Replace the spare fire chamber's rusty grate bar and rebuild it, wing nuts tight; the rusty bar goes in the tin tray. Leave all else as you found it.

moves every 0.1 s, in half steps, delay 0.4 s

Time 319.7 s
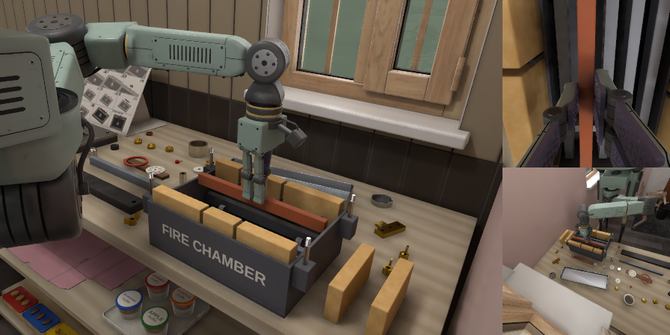C524 R508584417500600500442500419014e418525427

R537488612500490500500
R540514618501490499500
R540534620503490500500
R540548615503492500500
R540552615503490500500
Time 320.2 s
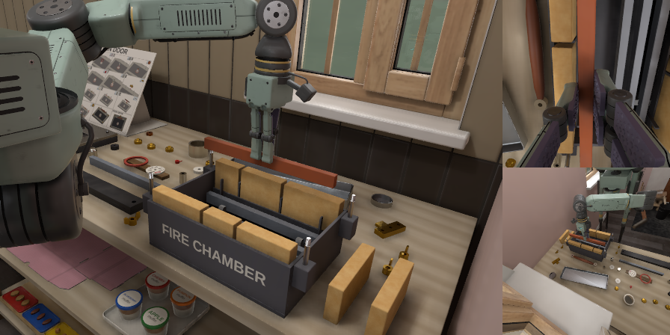C524 R511568428499600499445499416014e422519426

R540552615501490499500
R540554615501490499500
R536556602504492498500
R529556583504492498500
R517550552
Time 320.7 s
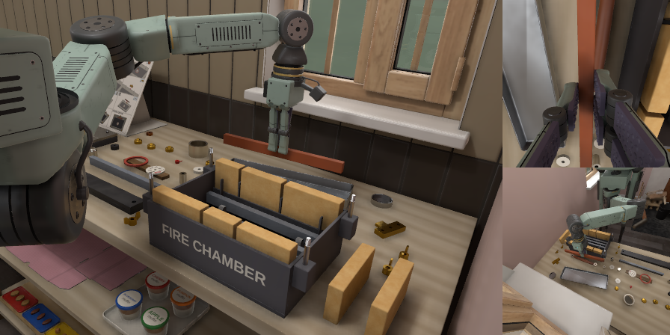C524 R522577458499600499452499412014e436527431

R509542522
R503522506503498500500
hold
R500494500500500500500
hold
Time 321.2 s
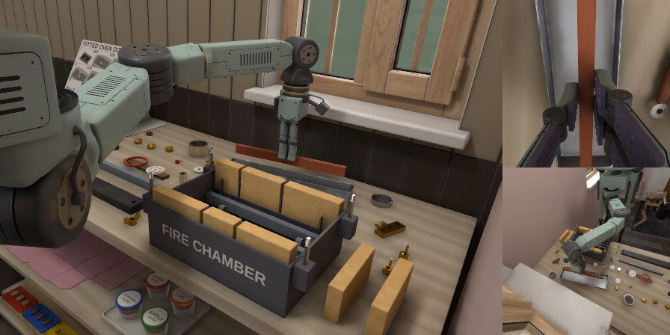C524 R529591481500600499459499409014e453537432

hold
R496510499
R494526500500498500500
R493546502
R497552500500498500500
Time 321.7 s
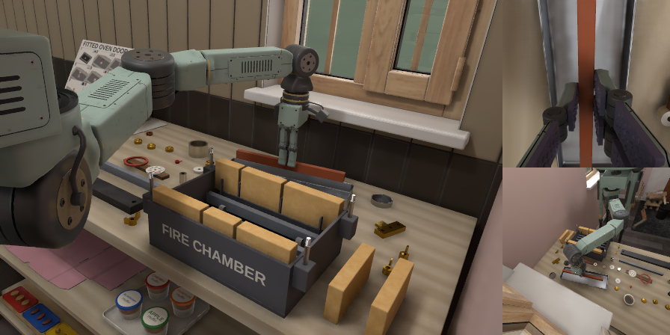C524 R530595482500600500459500409014e454539433

R497544500
R499526499
R499510499
hold
hold
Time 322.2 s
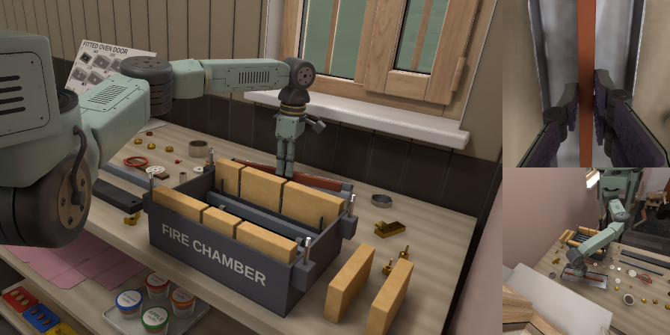C524 R529604482500600500460500408014e452543433

R500496500
hold
hold
hold
hold
hold
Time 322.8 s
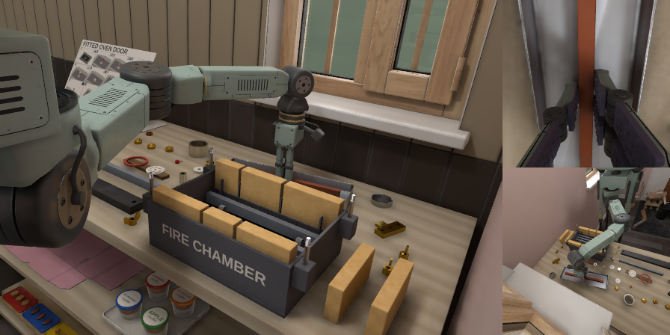C524 R528607482500600500460500408014e452544434

hold
hold
R500500500500500500511
hold
hold
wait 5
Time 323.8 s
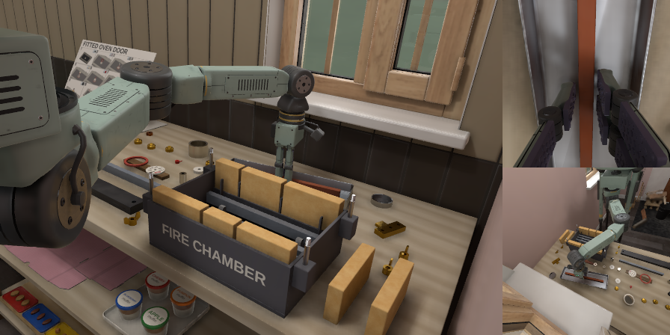C524 R528607482500600500460500408024e452544434

R500486500
R501470499
R501436499
R497412500500500500507
R480410501500502500500
R459426500500504500500
R428458501500504500500
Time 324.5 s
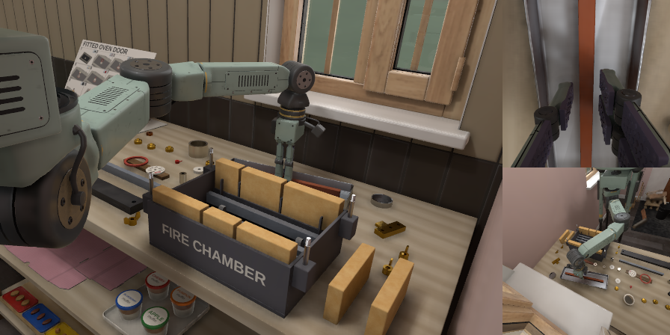C524 R529603482500600500460500408025e452543433

R402484501500506500500
R383504502499506501500
R377506502499506501500
R370506504500506500500
R368506503499508499500
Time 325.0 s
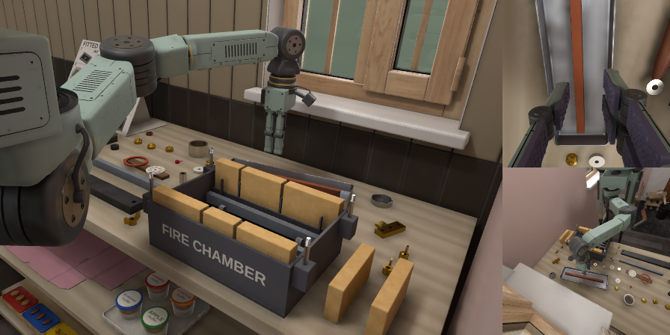C524 R518585482500600501458501409032e445533432

R370508501497508500500
R370510501499508501500
R376508501499506501500
R371508502499506501500
R374506502499506501500
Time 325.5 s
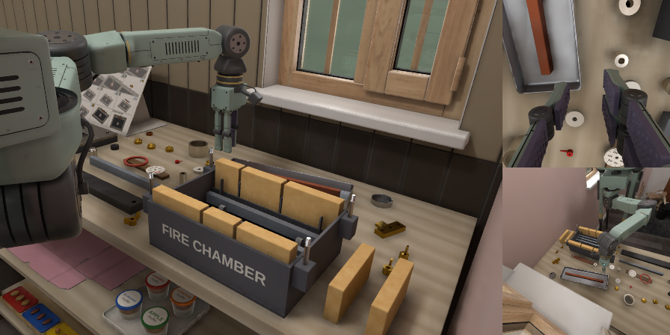C524 R486587482501600501452501412032e416533429

R373508501499506501500
R373508501499508501500
R376508501500508500500
R388516502500506500500
R405526501500504500500
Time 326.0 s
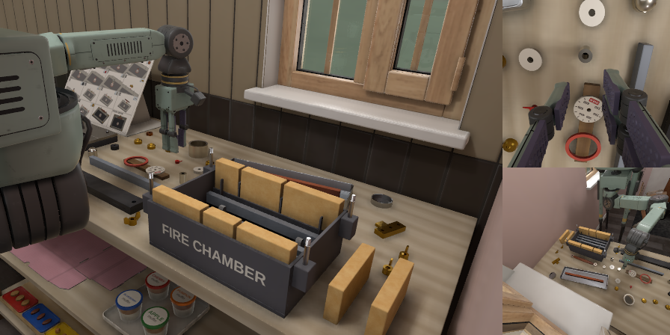C524 R454588482500600501447501415032e392534419

R443532502499504501500
R472532501
R492522500
hold
hold
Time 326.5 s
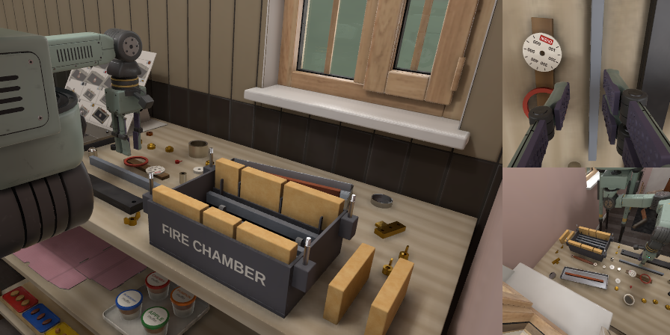C524 R426593482501600501443501418032e377537407

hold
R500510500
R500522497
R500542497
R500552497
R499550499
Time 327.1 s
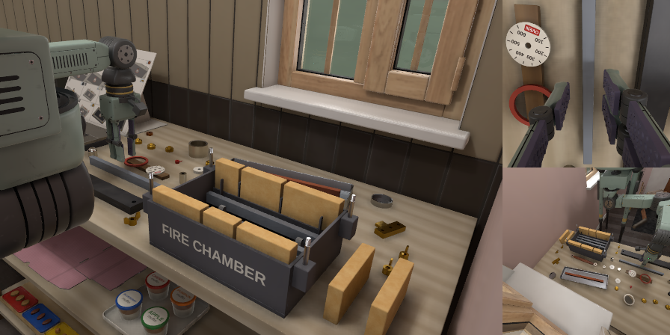C524 R424596482500600500442500419032e375540406

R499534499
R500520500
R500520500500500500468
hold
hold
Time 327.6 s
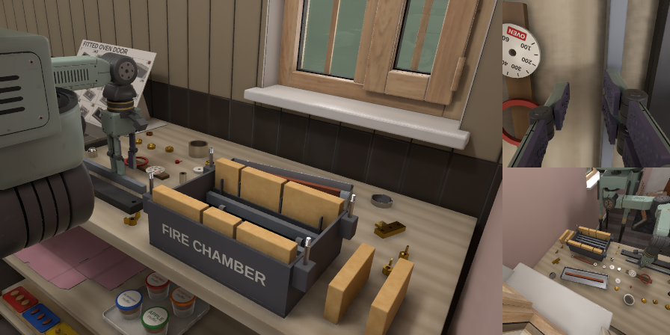C524 R423606482500600500442500419032e374544406

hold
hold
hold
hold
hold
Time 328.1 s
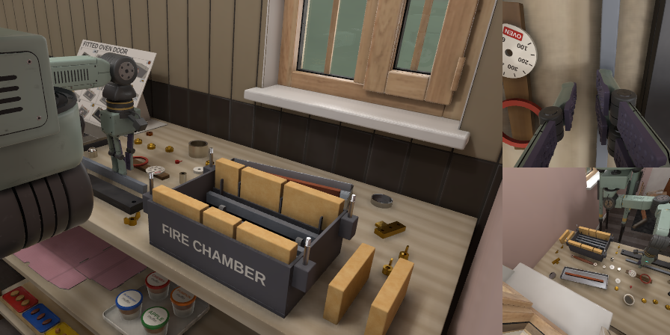C524 R423606481499600499442499419014e375544406

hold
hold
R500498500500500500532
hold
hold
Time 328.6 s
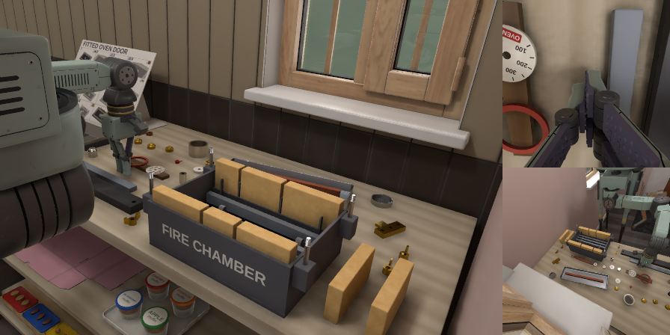C524 R423608482500600500442500419000e374545406

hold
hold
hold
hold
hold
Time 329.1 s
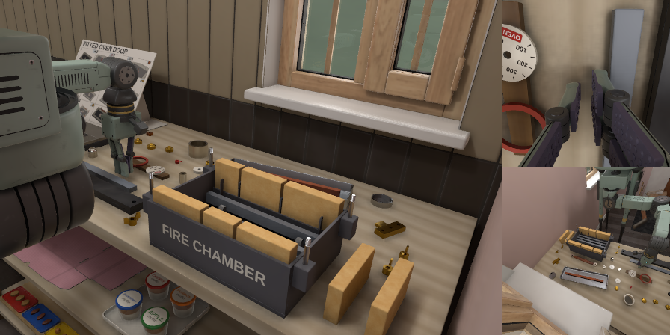C524 R423608482500600500442500419015e374545406

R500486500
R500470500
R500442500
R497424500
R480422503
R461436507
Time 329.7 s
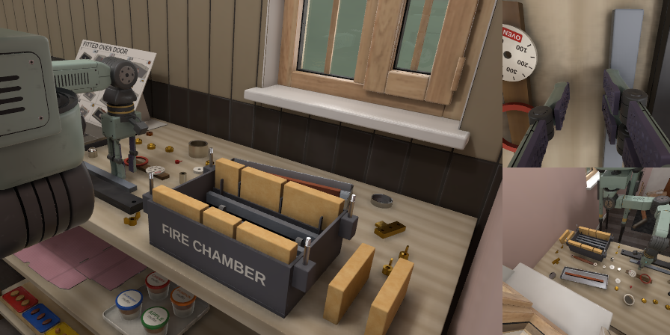C524 R423607482500600500442500419032e374545406

R434466515
R420496518
R423528515
R440546512
R465548508
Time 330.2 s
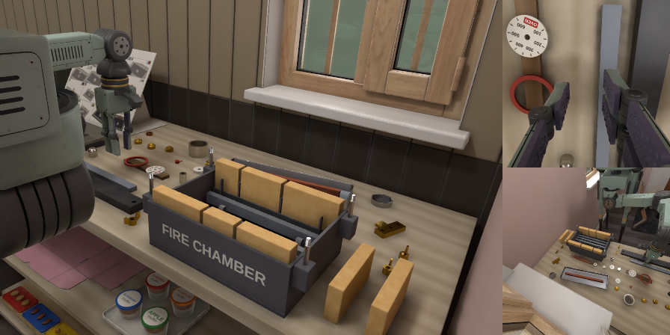C524 R420591482500600500442500419032e375537404

R487536505
R497520500
hold
hold
hold
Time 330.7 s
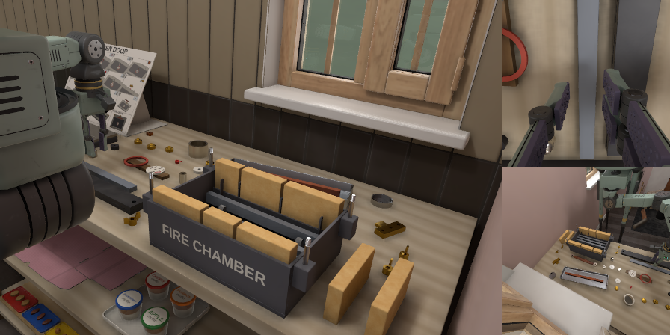C524 R404596486500600500442500419032e371540402

R500512500
R500524500
R500544500
R500554500
R500548500
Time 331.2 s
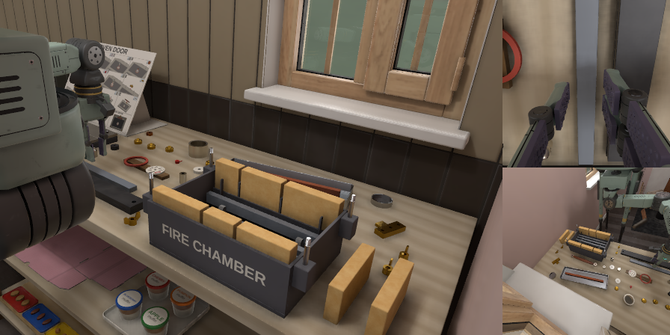C524 R403599486500600500442500419032e371542401

R500534500
R501516501
hold
R500500500
R499500499500500500468
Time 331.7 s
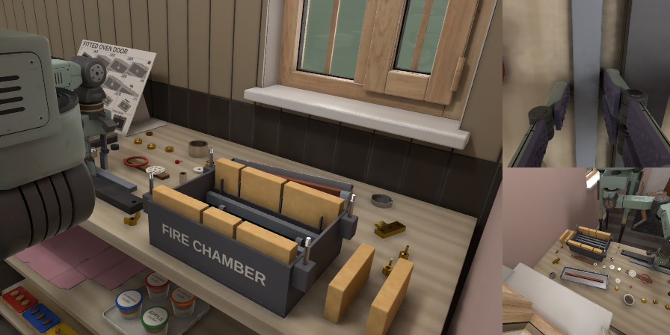C524 R403610486500600500442500419032e370546402

hold
hold
hold
hold
hold
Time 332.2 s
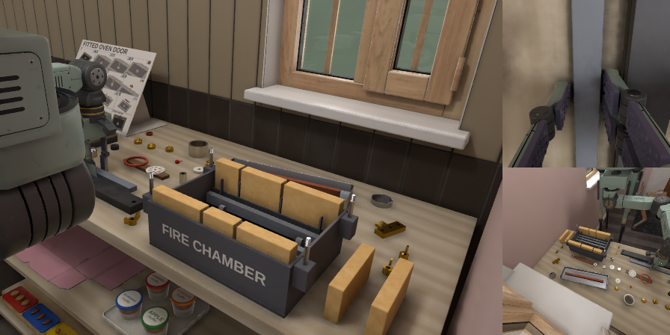C524 R403611486500600500442500419028e370548402

hold
hold
R501484501
R501462501
R500424500
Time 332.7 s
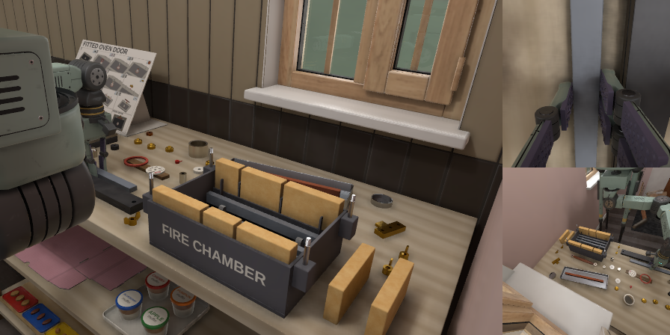C524 R403611486500600500442500419024e370548402

R500390500
R505380494500490500500
R517392488500478500500
R541422468500466500500
R568448448500458500500
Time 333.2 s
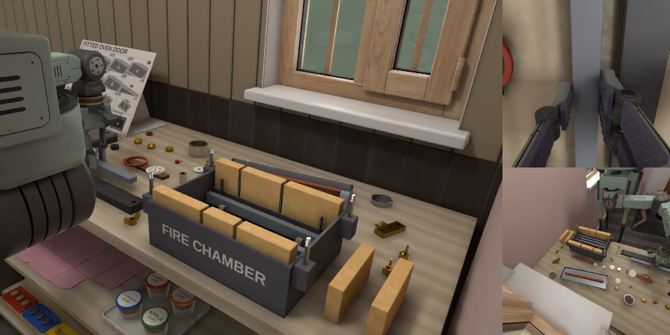C524 R403602486500600500442500419024e371544402

R589466432500450500500
R598470425500442500500
R602472421499440499500
R602472421499442499500
R604472419500442497500
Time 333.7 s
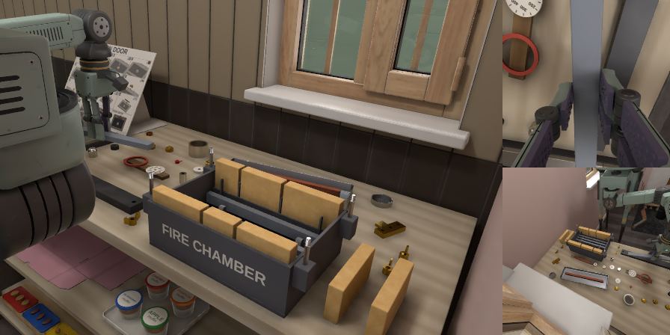C524 R413581478500600500466500406024e372532399

R604472419500442497500e517478508
R604472419499440499500e522490521
R604474422499442499500e528498532
R604476422500442500500e536490534
R605478420500442500500e542496543
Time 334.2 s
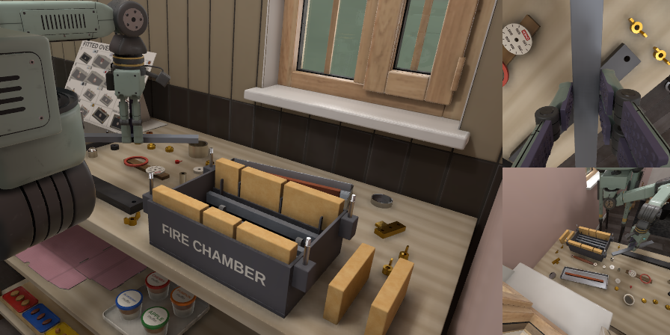C524 R439575458500600501518501402024e373522396

R598486425499446499500e547496544
R583498435500454497500e542512545
R559510454500464497500e534514534
R536516473499476499500
R518512487499488499500
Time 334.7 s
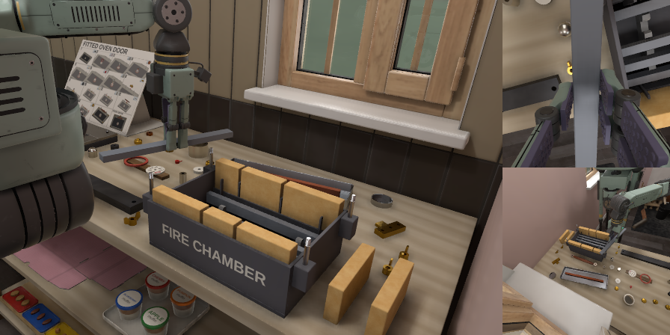C524 R465570439499600501566501425024e381519403

hold
hold
hold
R501504501
R501514501
